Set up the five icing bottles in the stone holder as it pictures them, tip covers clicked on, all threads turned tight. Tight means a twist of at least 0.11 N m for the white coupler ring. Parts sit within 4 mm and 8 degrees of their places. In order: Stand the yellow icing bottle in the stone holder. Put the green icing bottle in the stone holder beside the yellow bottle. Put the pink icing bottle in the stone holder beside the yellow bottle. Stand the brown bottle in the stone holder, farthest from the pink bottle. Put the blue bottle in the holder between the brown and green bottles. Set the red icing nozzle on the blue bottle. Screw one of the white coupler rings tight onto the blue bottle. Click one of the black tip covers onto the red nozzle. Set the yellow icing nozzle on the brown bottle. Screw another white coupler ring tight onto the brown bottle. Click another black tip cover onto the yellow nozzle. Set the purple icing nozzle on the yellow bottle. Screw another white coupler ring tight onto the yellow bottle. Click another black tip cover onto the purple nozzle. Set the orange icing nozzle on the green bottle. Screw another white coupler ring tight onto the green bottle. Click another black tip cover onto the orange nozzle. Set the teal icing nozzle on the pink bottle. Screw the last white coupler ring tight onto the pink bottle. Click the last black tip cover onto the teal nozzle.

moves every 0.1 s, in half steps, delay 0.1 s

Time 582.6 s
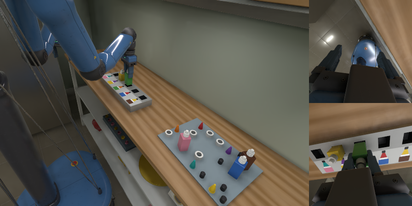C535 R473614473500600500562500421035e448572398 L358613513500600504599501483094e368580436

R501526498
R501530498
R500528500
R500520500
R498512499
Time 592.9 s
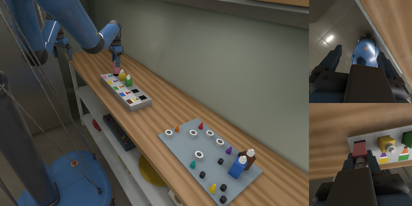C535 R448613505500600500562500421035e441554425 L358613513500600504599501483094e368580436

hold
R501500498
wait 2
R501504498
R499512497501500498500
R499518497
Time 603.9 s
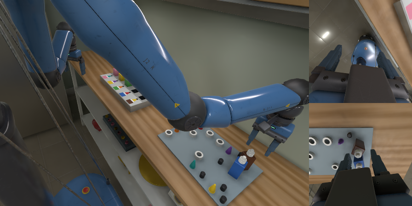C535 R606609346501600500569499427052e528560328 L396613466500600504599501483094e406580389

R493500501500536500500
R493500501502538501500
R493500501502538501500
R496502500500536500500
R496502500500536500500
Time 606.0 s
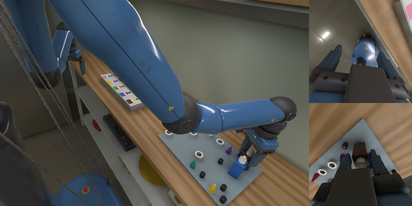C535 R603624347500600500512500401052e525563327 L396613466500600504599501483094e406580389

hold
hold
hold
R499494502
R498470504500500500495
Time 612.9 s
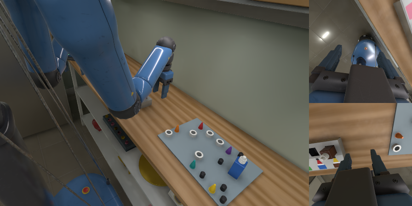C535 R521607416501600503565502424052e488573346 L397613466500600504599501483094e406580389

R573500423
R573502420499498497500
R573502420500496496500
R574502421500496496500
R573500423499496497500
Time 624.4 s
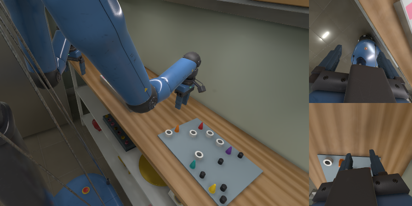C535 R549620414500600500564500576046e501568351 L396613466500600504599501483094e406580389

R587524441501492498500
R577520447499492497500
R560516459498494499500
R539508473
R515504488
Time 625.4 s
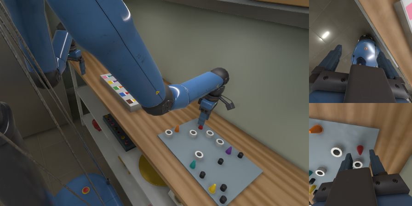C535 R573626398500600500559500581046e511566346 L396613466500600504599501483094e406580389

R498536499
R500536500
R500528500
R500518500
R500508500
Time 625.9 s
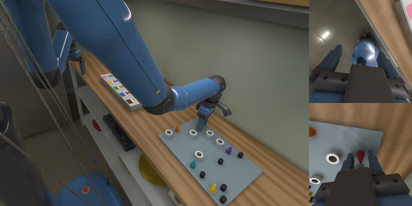C535 R572635398500600500559500581039e512565347 L396613466500600504599501483094e406580389

hold
hold
R500500500500500500476
hold
hold
hold
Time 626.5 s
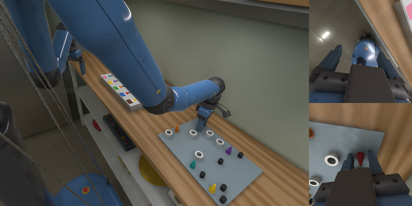C535 R572636398500600500559500581035e512565347 L396613466500600504599501483094e406580389

hold
hold
R496498503
R477490515500498500496
R455480531500496500500
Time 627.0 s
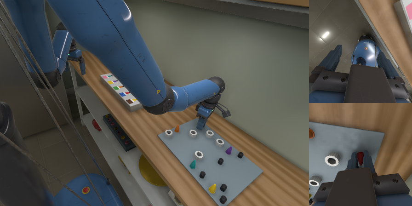C535 R572636398500600500559500581018e512565347 L397613466500600504599501483094e406580389

R434472545500496500500
R422468552500494500500
R417466556500494500500
R417466556499494502500
R420464555499494502500
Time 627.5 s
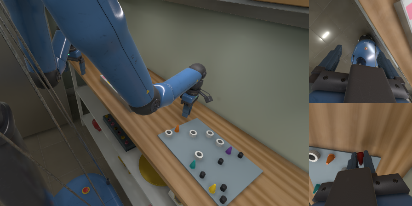C535 R552628412501600500555500584018e502568349 L396613466500600504599501483094e406580389

R420466555499494502500
R420466555502494501500
R417464556502492501500
R417464556500492500500
R419464557500494500500
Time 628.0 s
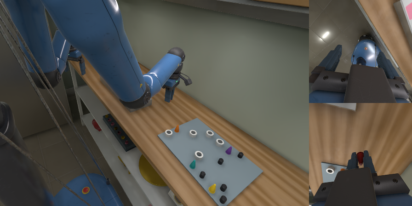C535 R529618427501600500549500587018e494568355 L396613466500600504599501483094e406580389

R418466554499494502500
R418468554499494502500
R419472557502494501500
R416476558502494501500
R414486557500494500500
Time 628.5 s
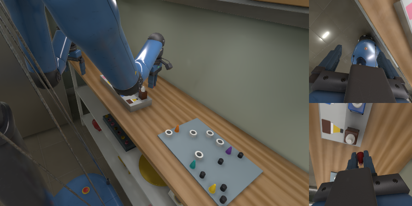C535 R506609443500600500544500590018e487564365 L396613466500600504599501483094e406580389

R417496556500494500500
R427500550502494501500
R441500540
R461500527500498500500
R479500514500498500500
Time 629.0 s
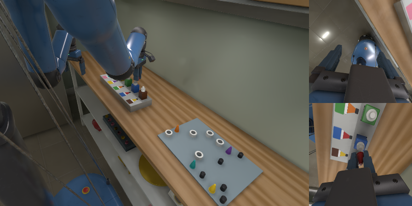C535 R486608456501600500540500592018e479556376 L396613467500600504599501483094e406580389

R493500505
hold
R500498500
hold
R500500500
R500508500
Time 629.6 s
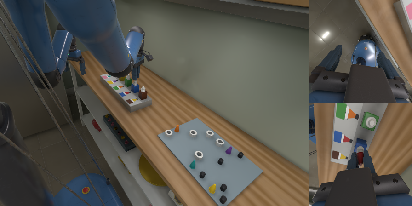C535 R485608457500600500539500592018e478554378 L396613466500600504599501483094e406580389

R500514500
R501518498
R501518498
R500514500
R500508500
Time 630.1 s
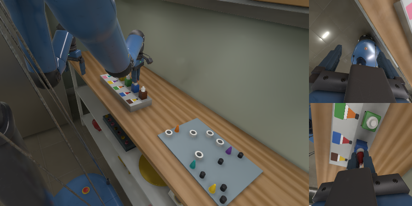C535 R485613457500600500539500592018e478555378 L396613466500600504599501483094e406580389

R498504499
hold
hold
R500500500499500502500
hold
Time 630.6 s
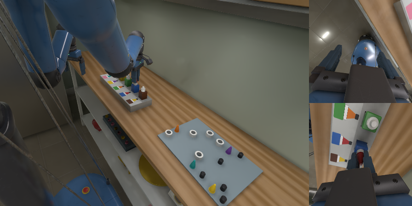C535 R485613457500600500539500592018e478555378 L396613466500600504599501483094e406580389

hold
R500500500500500500532
hold
hold
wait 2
R500500500
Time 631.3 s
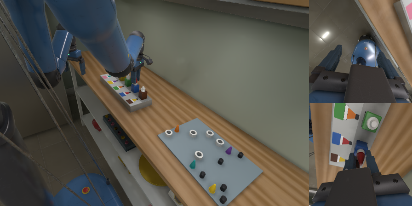C535 R485613457500600500539500592036e478554378 L396613466500600504599501483094e406580389

hold
hold
R500494500
R501470498
R505446496
R523448481500498500500
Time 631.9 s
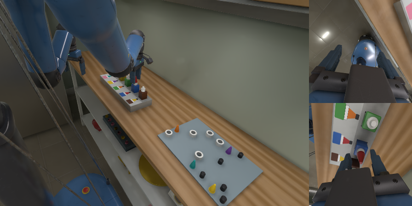C535 R485611457500600500539500592050e478555378 L396613467500600504599501483094e406580389

R547464466500496500500
R569488450500496500500
R581508438500496500500
R586520434498494499500
R585522436498494499500
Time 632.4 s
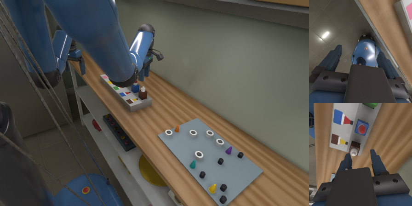C535 R499604447500600501537500593050e484561370 L396613467500600504599501483094e406580389

R584522438500494500500
R582522437500494500500
R582524437498494499500
R584524438498494499500
R584524438500494500500
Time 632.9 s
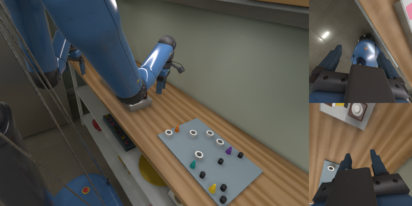C535 R522610429500600500531500595050e491567357 L396613466500600504599501483094e406580389

R585524436500494500500
R585522436501496498500
R584522438499496497500
R583522439498494499500
R584522438500494500500
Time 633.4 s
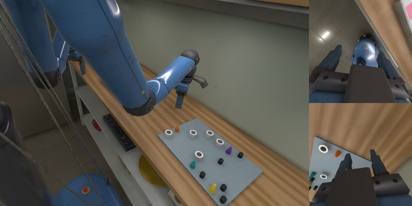C535 R546616412500600500526500597050e499570348 L396613466500600504599501483094e406580389

R584524438501494498500
R584524438501494498500
R584522438500494500500
R579520437498496499500
R567518449499496497500
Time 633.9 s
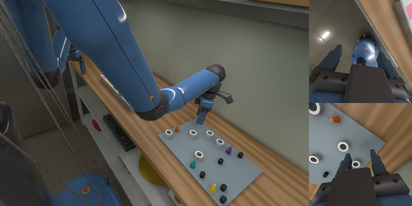C535 R569623394499600500520500598050e508568343 L396613466500600504599501483094e406580389

R548514464
R525506482500498500500
R507500495
hold
hold
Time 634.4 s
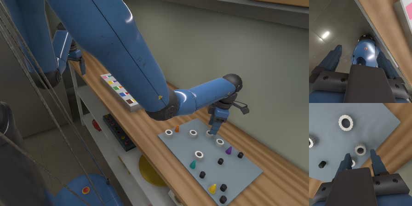C535 R581626386499600500518500598050e514566342 L397613466500600504599501483094e406580389

hold
R497514501
R497530501
R498538499
R500538500
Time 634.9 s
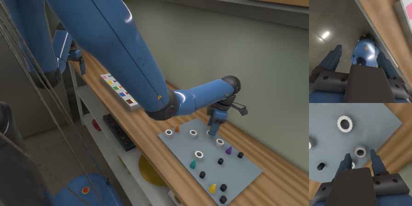C535 R580630386500600500518500598050e514566342 L396613466500600504599501483094e406580389

R500530500
R500518500
hold
hold
R500500500
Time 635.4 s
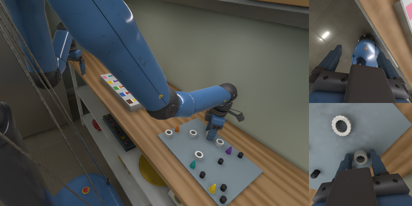C535 R580636386500600500518500598050e515565342 L396613466500600504599501483094e406580389

hold
R500500500500500500479
hold
hold
hold
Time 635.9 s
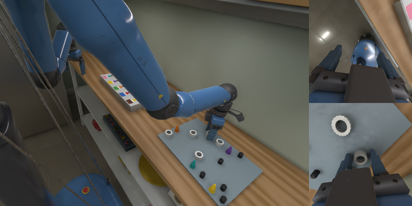C535 R580637386500600500518500598042e515565342 L396613466500600504599501483094e406580389

hold
hold
R496496503500498500493
R481482515500490500504
R460468529500482500500
R440462543500472500500
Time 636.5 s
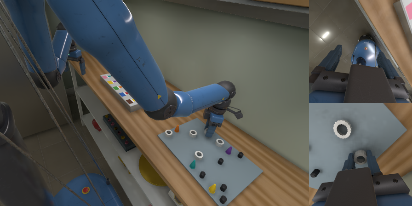C535 R577634388500600500512500599033e513566342 L397613466500600504599501483094e406580389

R424462555500466500500
R418466559500466500500
R417470561500464500500
R417472561499464502500
R419470562499466502500
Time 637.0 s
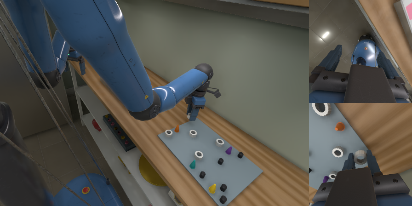C535 R556624404501600500480500598033e502570345 L396613466500600504599501483094e406580389

R419472562502464501500
R419472562502464501500
R417470561499466502500
R417470561499464502500
R419472562500464500500
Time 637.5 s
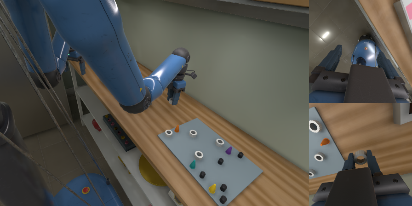C535 R533616421500600500448500586033e495570351 L396613466500600504599501483094e406580389

R419470562500466500500
R419470562502466501500
R419470562502464501500
R417470561500464500500
R417472561499464502500
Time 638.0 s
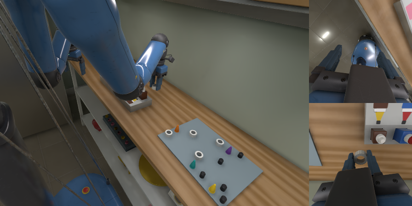C535 R510608438501600500422500563033e488566362 L396613466500600504599501483094e406580389

R419472562501464503500
R420472560502466501500
R428484553500470500500
R441496544500476500500
R460500529502484501500
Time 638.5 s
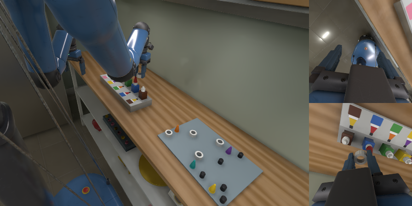C535 R489602454500600499407501536033e480557375 L396613467500600504599501483094e406580389

R479500514502492501500
R493500505
R499500502500498500500
hold
hold
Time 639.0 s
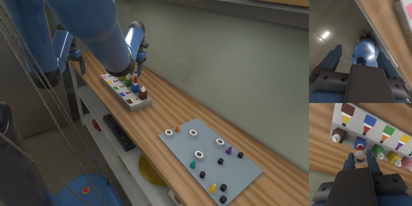C535 R485603457500600500405500530033e478554378 L397613466500600504599501483094e406580389

R500514500
R501528498
R501538498
R503542499
R502536501
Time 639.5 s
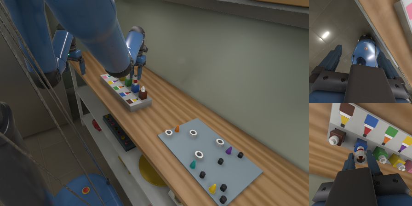C535 R485609457500600500405500530033e478555378 L396613466500600504599501483094e406580389

R500524500
R500514500
R498510499500508500500
R500504500500546500500
R500506500500588500500
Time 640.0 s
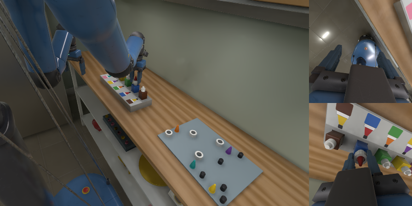C535 R485614457500600500407500537033e478555378 L396613466500600504599501483094e406580389

R500506500500606500500
R500506500500610500500
R501506498500612500500
R501506498500612500500
R501506498500610500500
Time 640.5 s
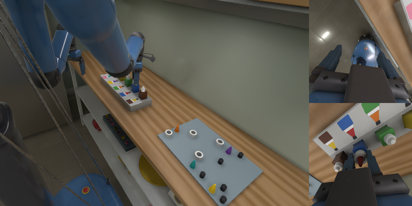C535 R485614457500600500481500598033e478555378 L396613466500600504599501483094e406580389

R499506497500610500500
R499506497500612500500
R501506498500612500500
R501506498499610502500
R499506497499610502500
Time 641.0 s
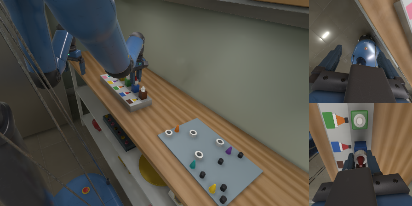C535 R485614457500600501575499566033e478555377 L396613466500600504599501483094e406580389

R499506497498612499500
R499506497498610499500
R499506497499610502500
R499506497499610502500
R499506497499610502500
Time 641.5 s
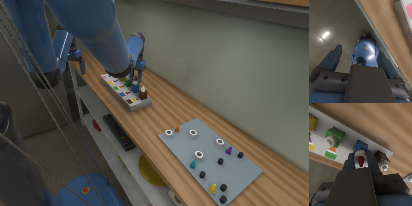C535 R485615457500600500595500469033e478555377 L396613466500600504599501483094e406580389

R499506497500612500500
R499506497500610500500
R499506497499610502500
R498506499499612502500
R498506499499612502500
